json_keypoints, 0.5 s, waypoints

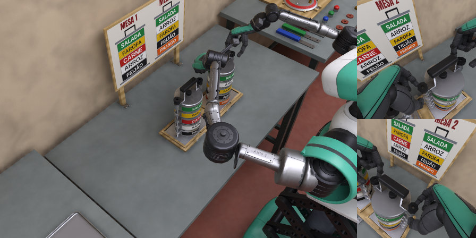R 613 -194 237, -7 34 -94, 98 21 0, 19, tips 15 23 124, 14 71 125, 6 44 74, -10 40 66, -21 39 60. L 616 -31 239, -8 -34 -94, -98 22 0, 16, tips 13 -26 124, 15 -70 126, 7 -44 74, -10 -40 66, -21 -39 60. Base. Camera 36 869 1201, 41 -50 -76, -77 -64 0
{"right": {"points": [621.7, -235.1, 349.4, 593.8, -198.2, 236.9, 632.1, -190.0, 237.0], "thumb": [15.1, 23.4, 124.3], "index": [14.3, 71.3, 125.5], "middle": [5.9, 43.7, 74.3], "ring": [-9.7, 40.1, 66.0], "little": [-21.3, 39.5, 59.7]}, "left": {"points": [625.0, 9.5, 351.4, 598.2, -26.7, 238.7, 633.6, -34.7, 238.7], "thumb": [13.1, -26.0, 124.4], "index": [15.4, -70.5, 125.7], "middle": [6.6, -44.0, 74.2], "ring": [-9.6, -40.2, 66.3], "little": [-21.2, -39.4, 59.7]}, "base": [0.0, 0.0, 0.000]}

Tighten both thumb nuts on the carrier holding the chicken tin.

{"right": {"points": [626.5, -228.3, 350.5, 599.6, -191.1, 238.1, 636.7, -183.3, 238.2], "thumb": [15.5, 23.3, 124.3], "index": [14.7, 70.0, 125.2], "middle": [5.8, 43.5, 74.1], "ring": [-9.8, 39.3, 64.8], "little": [-21.1, 39.9, 58.8]}, "left": {"points": [623.2, -8.1, 351.7, 594.8, -44.0, 239.1, 632.1, -52.5, 238.9], "thumb": [15.1, -23.8, 124.5], "index": [15.3, -69.9, 125.4], "middle": [6.6, -44.0, 74.3], "little": [-21.0, -39.4, 59.8]}, "base": [-0.2, 0.1, 0.000]}
